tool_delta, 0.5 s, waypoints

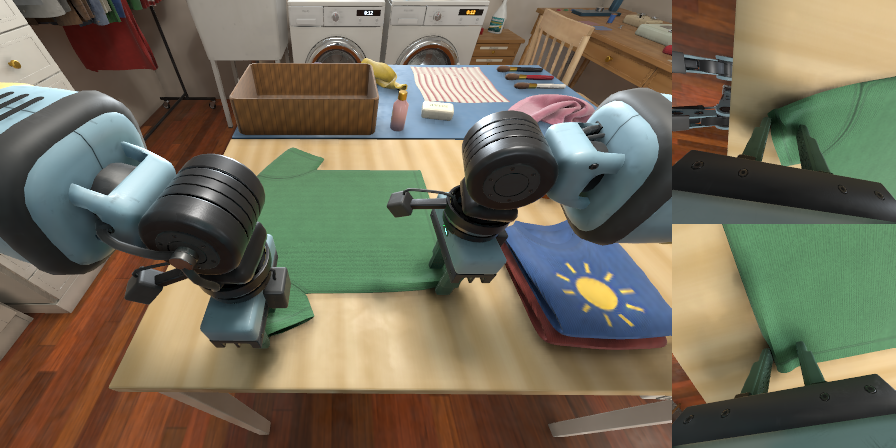R 160 359 218, 0 100 1, 0 -1 100, 34. L -97 358 144, 0 100 0, 1 0 100, 37. Base. Camera 1173, 0 74 67, 100 0 0

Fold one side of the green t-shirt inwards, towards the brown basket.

R500505503501500500492 L500505502500500500492 B500500500
